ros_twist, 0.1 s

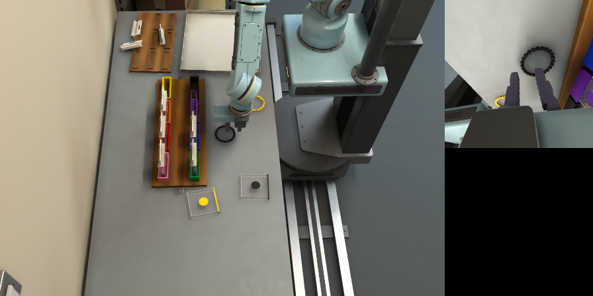R 368 392 45, 5 0 -100, 100 2 5, 25. Base. Camera 440 1237 1281, -2 -53 -85, -100 3 0

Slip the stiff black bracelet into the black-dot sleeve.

twist: {linear: {x: -0.005, y: -0.008, z: -0.005}, angular: {x: -0.03, y: 0.03, z: -0.07}}
gripper: {position: 0.025}
cmd_vel: {linear: {x: 0.000, y: 0.000}, angular: {z: 0.00}}
